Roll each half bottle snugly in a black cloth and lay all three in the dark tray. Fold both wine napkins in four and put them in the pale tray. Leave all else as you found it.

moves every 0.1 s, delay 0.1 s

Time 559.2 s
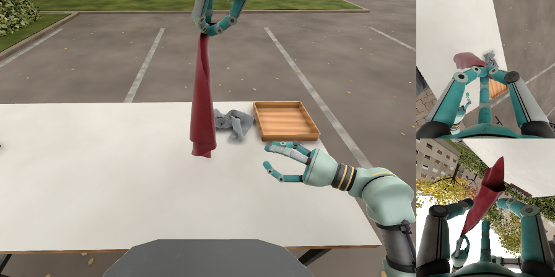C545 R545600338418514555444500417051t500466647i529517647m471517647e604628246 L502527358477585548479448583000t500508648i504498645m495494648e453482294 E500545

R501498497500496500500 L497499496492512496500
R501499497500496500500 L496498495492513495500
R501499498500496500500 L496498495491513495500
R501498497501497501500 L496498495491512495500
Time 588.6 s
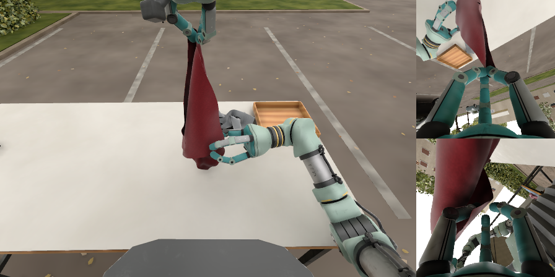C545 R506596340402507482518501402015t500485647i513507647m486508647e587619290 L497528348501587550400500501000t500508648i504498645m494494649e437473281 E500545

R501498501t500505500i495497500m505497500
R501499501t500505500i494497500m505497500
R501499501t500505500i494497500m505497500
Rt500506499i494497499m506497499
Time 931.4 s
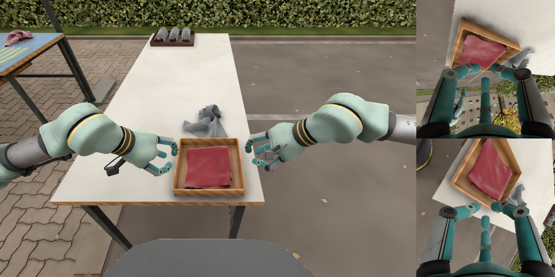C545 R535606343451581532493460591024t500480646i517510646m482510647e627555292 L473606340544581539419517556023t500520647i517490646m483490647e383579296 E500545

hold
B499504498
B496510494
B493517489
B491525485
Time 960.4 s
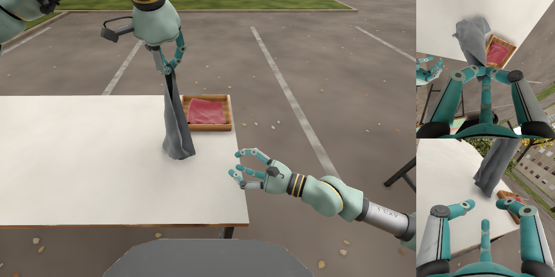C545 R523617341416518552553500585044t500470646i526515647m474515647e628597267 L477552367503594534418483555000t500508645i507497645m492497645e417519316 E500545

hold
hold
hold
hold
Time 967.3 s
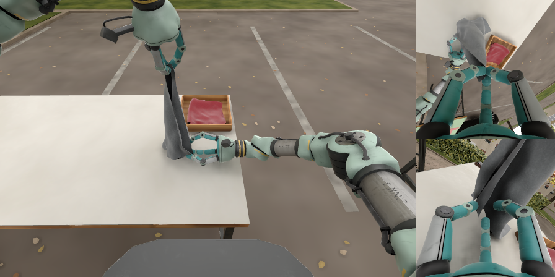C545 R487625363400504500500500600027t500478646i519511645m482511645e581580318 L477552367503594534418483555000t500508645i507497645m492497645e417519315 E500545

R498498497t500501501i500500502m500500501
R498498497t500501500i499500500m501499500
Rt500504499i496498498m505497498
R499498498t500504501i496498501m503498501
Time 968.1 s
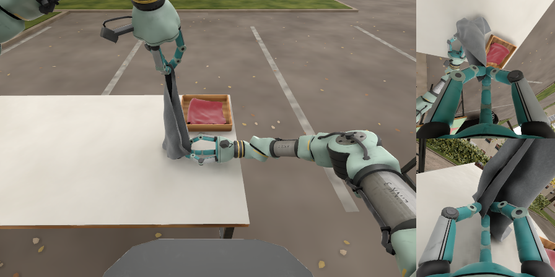C545 R486625362400504500500500600018t500483647i515509647m485509647e581580318 L477552367503594534418483555000t500508645i507497645m492497645e417519315 E500545

R500499495t500503500i497498500m503498500
R500498496t500502499i498498499m502499499
R500498496t500504498i495497497m505497497
R500498496t500509496i488493494m511493494
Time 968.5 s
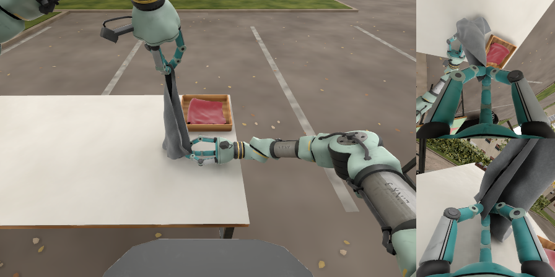C545 R486625361400504500500500600011t500486646i512507646m489507645e582580318 L477552367503594534418483555000t500508645i507497645m492497645e417519315 E500545

Rt500509496i488494494m511493494
R500498496i492496496m508496496
Ri493496496m507496496
Ri493495496
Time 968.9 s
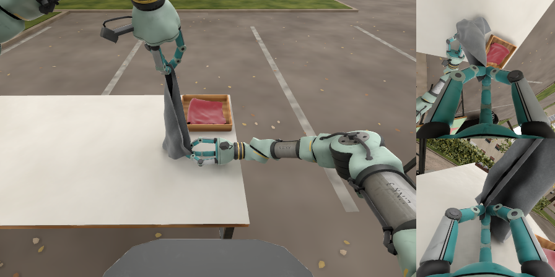C545 R486625360400504500500500600001t500490644i506504643m493504643e582580318 L477552367503594534418483555000t500508645i507497645m492497645e417519315 E500545

R500499498
Rt500507497
hold
Rm508496496
Rm508495496
hold
Ri492495495
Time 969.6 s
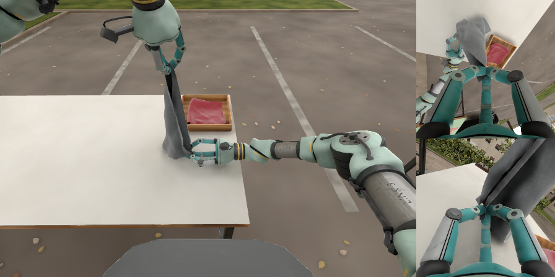C545 R486625360400504500500500600001t500490645i507504644m494504644e582580318 L477552367503594534418483555000t500508645i507497645m492497645e417519315 E500545

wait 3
R503497498499501500500 L500497498
R506495498499503500500 L499497497
R511493498498505500500 L499495495
R514491497497506500500 L498495493500500499500
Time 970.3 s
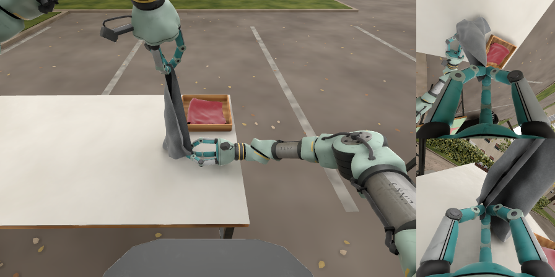C545 R487624360400504502502501600001t500490645i506504644m494504644e586579317 L477552367503594534418483555000t500508645i507497645m492497645e417519315 E500545

R518489497496508499500 L497494491
R521486496496510499500 L496494491500500499500
R522485496497511499500 L497493490500500498500
R522484495497510498500 L497493490
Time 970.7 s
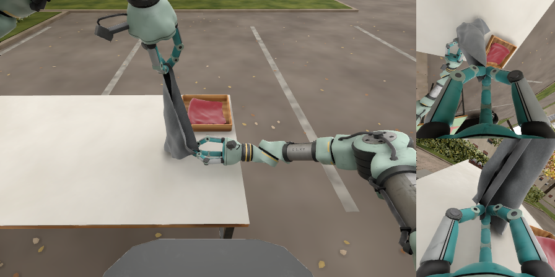C545 R493620359401505513513505599001t500490645i506504644m494504644e597576313 L476550364504594534418484555000t500508645i507497645m492497645e414518314 E500545

R521483495497509497500 L496493490499500498500
R520483495497509496500 L495494490499500498500
R520482495497509495500m508495495 L495494490499501497500
R519481495498508495500 L496495489
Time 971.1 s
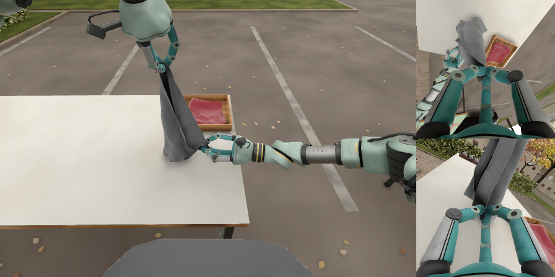C545 R501615359404510525526509596001t500490645i506504644m494504644e608571307 L475548361507594533418486555000t500508645i507497645m492497645e411518313 E500545

R519481494498507494500 L496495489499501497500
R518480494499506493500 L496495490499500497500
R518480493500506492500 L496496490499500497500
R518480493500505492500 L495496490500500497500
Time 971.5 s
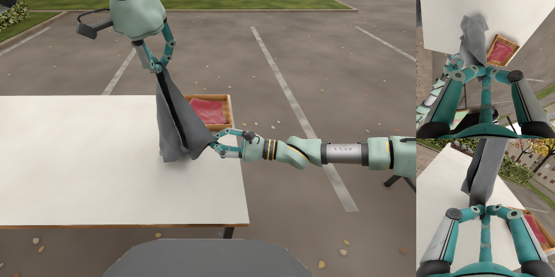C545 R508609357407518533535508593001t500490645i506504644m494504644e616566301 L473547358510594532418490556000t500508645i507497645m492497645e408519312 E500545

R517479493500505492500 L495497489500501496500
R516479493500504491500 L495497489499501496500
R515479493501503490500 L495498490499501496500
R515478493501502490500 L495498490499500496500
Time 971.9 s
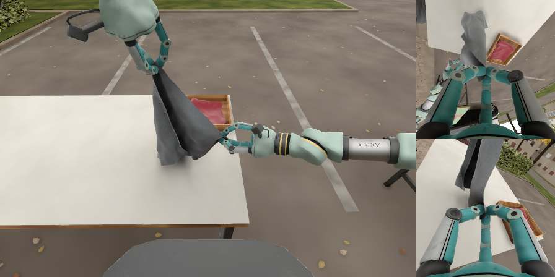C545 R515602355412528539541504591001t500490645i506504644m494504644e623558296 L472546354515594532418494557000t500508645i507497645m492497645e404520310 E500545

R515478492502502489500 L495498490499500496500
R514477491502502489500 L495498489499501496500
R513477491502501489500 L495499489499501496500e492511499
R512477491502500488500 L495499489499501496500
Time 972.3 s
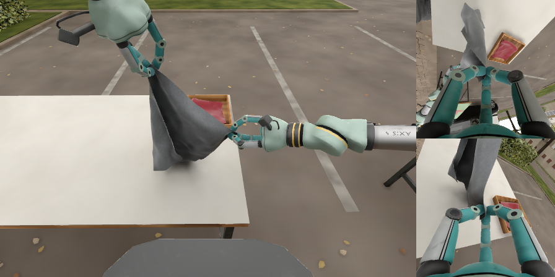C545 R521594353417538542544496590001t500490645i506504644m494504644e626545292 L470546351520593531418499557000t500508645i507497645m492497645e401523309 E500545

R511477491502499487500 L495500489499500495500
R511477490502498487500 L494500489499500495500
R510476490503498487500 L495501489499501495500
R510477491503499487500 L495501489499501496500
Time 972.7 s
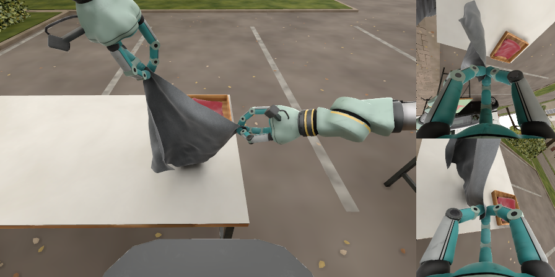C545 R526587350424549542541487590001t500490645i506505644m494504644e623524289 L469546347525592529418504557000t500508645i507497645m492497645e397527308 E500545

R508481493502499490500e482452491 L496501491499501496500
R505487494501499492500e486467495 L497501493
R502491495501499495500e493484497 L498500496500500498500
R500492495500498495500e502501498 L499499496500500498500
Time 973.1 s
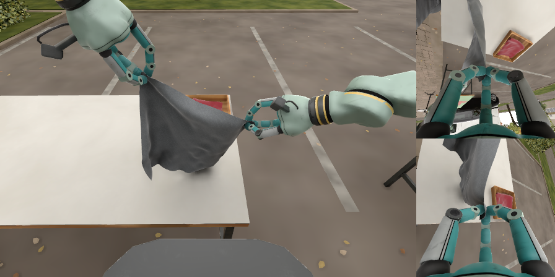C545 R529581348430557542538480590001t500490645i506505644m494504644e619511286 L468547345530591528419508558000t500508645i507497645m492497645e394529307 E500545

R501492494500498495500e510514497 L499500496
R503489493500498494500e513516495 L498500494499501498500
R506484491501498491500e511510493 L497501492499501497500
R506481489501497489500e507502493 L496502490499501495500
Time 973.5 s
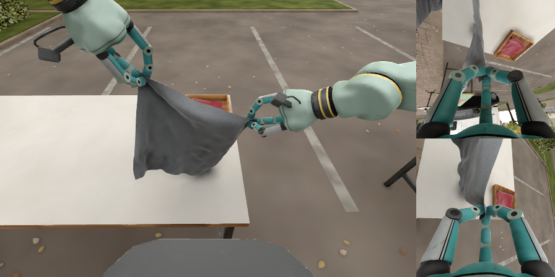C545 R530578347433562541534477591001t500490645i506505644m494504644e623514283 L467547344532591527420511559000t500508645i507497645m492497645e393531306 E500545

R505478488501496488500e503497494 L495503490499500495500
R504479489501495488500e500494496 L495504490499500495500
R503479490501495487500e497493498 L495504491499501495500
R503479490501495487500e494489499 L496504491499501495500
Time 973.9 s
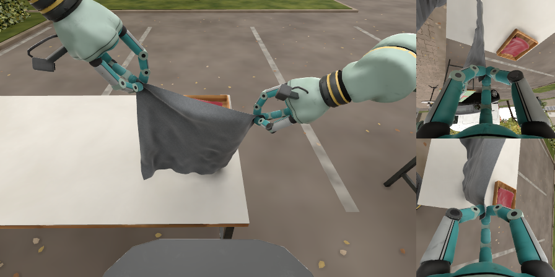C545 R533571343441571538526472592001t500490645i506505644m494504644e624513281 L466549340538589526421516559000t500508645i507497645m492497645e389536305 E500545

R502479489499495488500t500508496 L496504491499501495500
R501479489498495488500 L496504490499501494500
R500479488497495488500 L495505490499501494500
R500479488496495488500 L495506490499501494500
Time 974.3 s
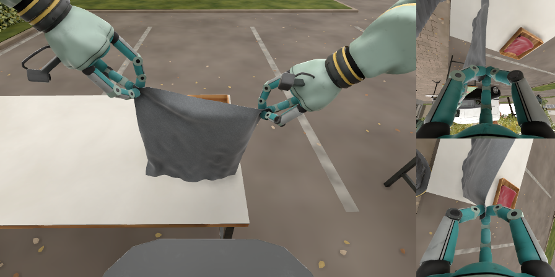C545 R534564339450580534515469594001t500490645i506505644m494504644e620506280 L465550337544586525423522560000t500508645i507497645m492497645e385541302 E500545

R500479487496495488500 L495506490499501495500
R500481488497495489500 L496506490499501495500
R500483489497496491500 L497506491499501496500
R500487491498497493500 L498504493499500496500
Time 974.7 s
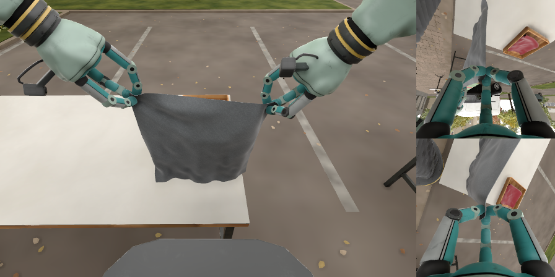C545 R534557335460588527505472596001t500490645i506505644m494504644e615499279 L463553334550584523425528560000t500508645i507497645m492497645e382546300 E500545

R500489493498498494500 L499503495499500497500
R500493495499498496500 L499502496
R500496497499499498500
hold
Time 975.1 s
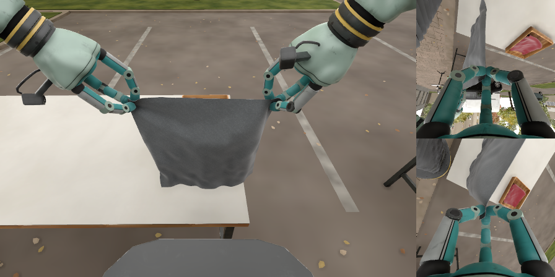C545 R534554333465591524500474597001t500490645i506505644m494504644e613496279 L463555333553582522426531560000t500508645i507497645m492497645e380548298 E500545

hold
hold
hold
hold
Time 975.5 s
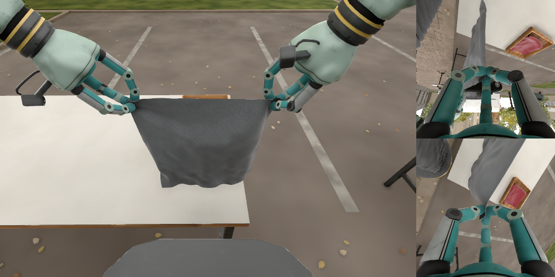C545 R534554333466591524500475597000t500490645i506505644m494504644e613496279 L463555333553582522426531560000t500508645i507497645m492497645e380548298 E500545

hold
hold
hold
hold
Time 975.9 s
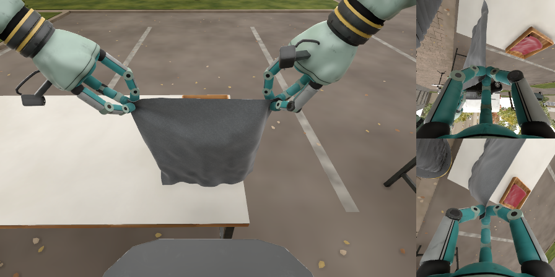C545 R534554333466591524500475597001t500490645i506505644m494504644e613496279 L463555333553582522426531560000t500508645i507497645m492497645e380548298 E500545

hold
L501498499
hold
hold
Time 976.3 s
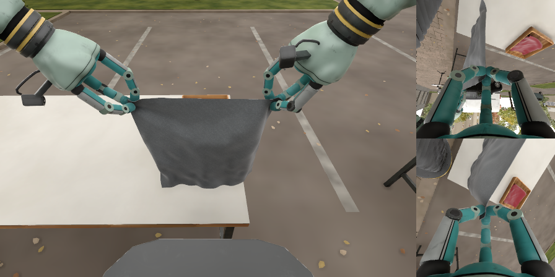C545 R534554333466591524500475597000t500490645i506505644m494504644e613496279 L463554333553582522426531560000t500508645i507497645m492497645e380548299 E500545

hold
hold
hold
hold
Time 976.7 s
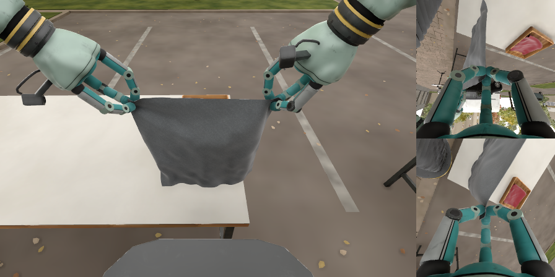C545 R534554333466591524500475597000t500490645i506505644m494504644e613496279 L463554333553582522426531560000t500508645i507497645m492497645e380548299 E500545

hold
R500500497 L501500497
R500501495 L501501495
R500503492 L500503492
R500504489 L500504489
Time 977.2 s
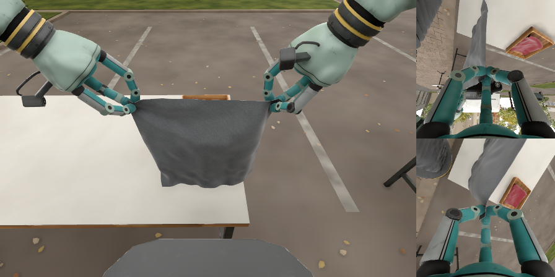C545 R534555332466591524500475597000t500490645i506505644m494504644e613496278 L463555332553582522426531560000t500508645i507497645m492497645e380549298 E500545

R500506486 L500506487
R500508485 L500508485501501499500
R501509485e502500496 L500510485
R501511485e502500496 L500511485
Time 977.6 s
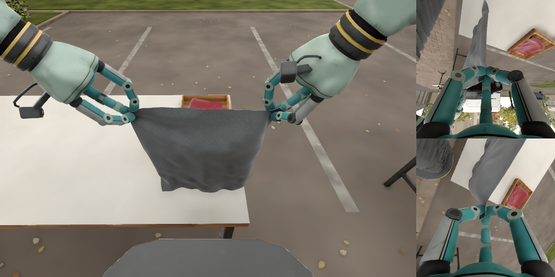C545 R534558327466591524500474597000t500490645i506505644m494504644e615496277 L463558327553582522427531561000t500508645i507497645m492497645e378551296 E500545

R500511484e502501497 L500511485
R500512484e503503500 L500512484
R500512486 L501512486
R500513489 L501512489
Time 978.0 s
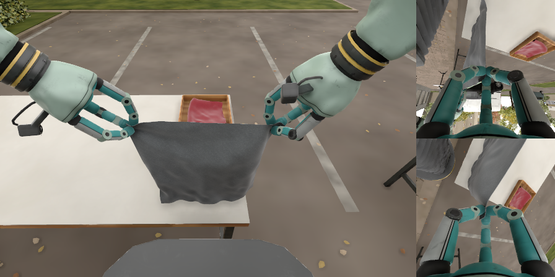C545 R534563322466591524500474597000t500490645i506505644m494504644e616497276 L463563322554581522427531561000t500508645i507497645m492497645e376554294 E500545

R500512496 L501512496
R501510503 L500511503
R501509511 L500509511
R501508516 L500508516
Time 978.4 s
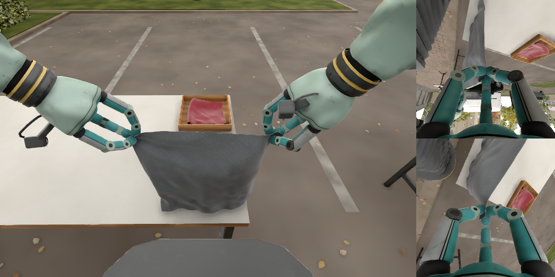C545 R534567323466591524500475597000t500490645i506505644m494504644e616499278 L463567323554581522427531561000t500508645i507497645m492497645e375557293 E500545

R500507518 L500507518
R500506518 L500506518
R500506517 L500505516
R500505516 L501504516
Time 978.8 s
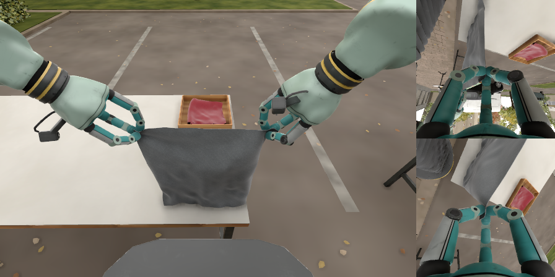C545 R534570329466591524500475597000t500490645i506505644m494504644e615500282 L463570330554582522427532561000t500508645i507497645m492497645e376559294 E500545

R500504516501500500500 L501504516
R501504516 L501504516
R501503516 L500503516
R500503516e492502510 L500503516
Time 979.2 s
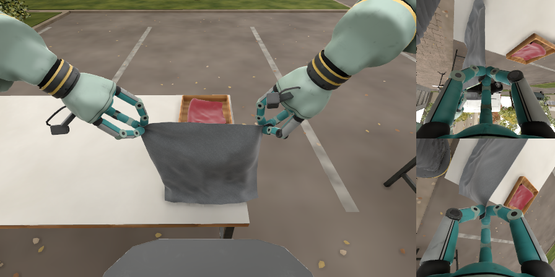C545 R534572336466591524500474597000t500490645i506505644m494504644e613502285 L463572336554581522427532561000t500508645i507497645m492497645e378560296 E500545

R500503516 L500503517
R500504516 L500503517
R501504516 L500503516
R500504516 L501504516
